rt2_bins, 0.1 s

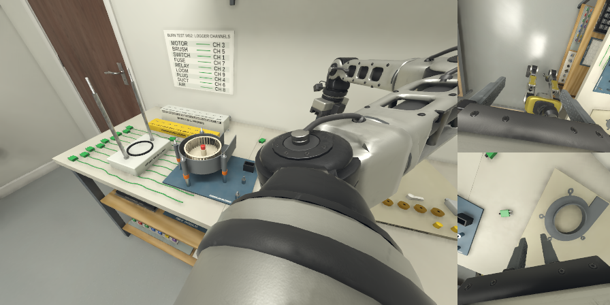R -20 -705 178, 1 0 -100, -68 -73 -1, 28. L 299 164 442, 0 0 -100, 0 -100 0, 110. Base. Head -66 38. Camera 75 -79 489, 32 -72 -61, -91 -41 0

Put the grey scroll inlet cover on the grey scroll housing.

0 115 121 129 128 128 128 190 128 128 128 128 128 128 0 128 128 128 128 128
